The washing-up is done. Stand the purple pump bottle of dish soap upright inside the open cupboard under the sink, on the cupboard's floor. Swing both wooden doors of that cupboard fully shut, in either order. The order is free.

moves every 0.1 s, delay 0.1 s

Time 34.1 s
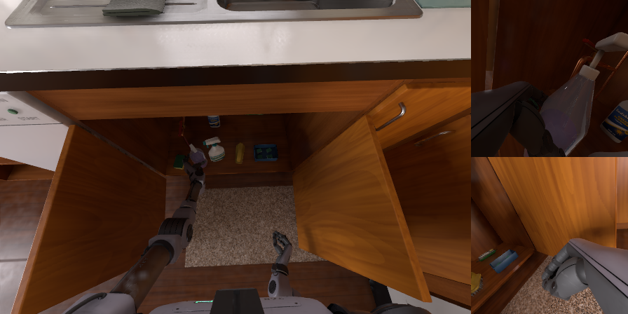C567 R549719235468558575593503538000t514541623i521551625m505550625r489551622l471552609e556626148 L436729341524556579595501470096t515512623i526398626m505394625r484394622l461399604e449643242

L496492484502500500500
L495488477502500500500
Rt501504500 L494486465502500500500
L494484454502501500500t500494501i500500499m500503500r500502500l500502501
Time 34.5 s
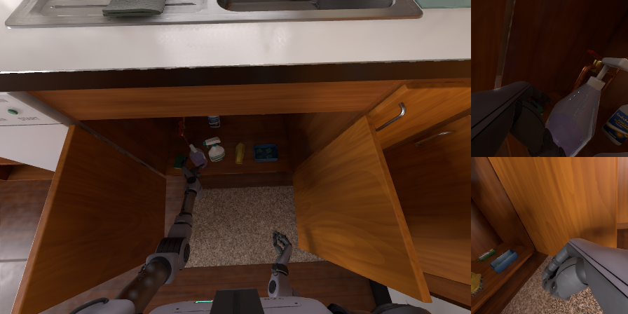C567 R549719235468558575593503538000t515541623i521551625m505550625r489551622l471552609e556626148 L435725333524554581595502470096t515512623i526399626m505394625r484394622l461399604e446648226

L495485446t500491501i500502500m500505500r500505500l501504502
Rt501503499 L495486443t500492501m500506500l501504502
L496489444500501500500t500494500m500506500r500504500l501505502
L498491445499501499500t500494500i500497498m500506500r500505500l501505502
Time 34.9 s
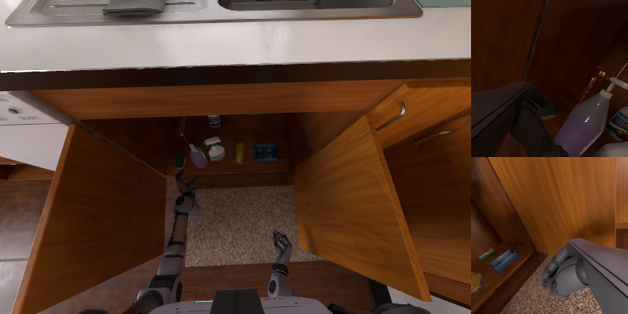C567 R549719234467558575593503538000t515541624i521551625m505550625r489551622l471552609e556626148 L432719311524554581595503469086t515503624i525404627m505400625r484398622l462405607e443651199

L498493444498501499500t500494500i500496498m500506500l501505502
L498494443498500499500t500494500i501492498m500506500r500505500l501505501
L499494443497500499500t500494500m500505500r500505500l501504500
L500494444497501499500t500494500m500505500r500505500l501505500
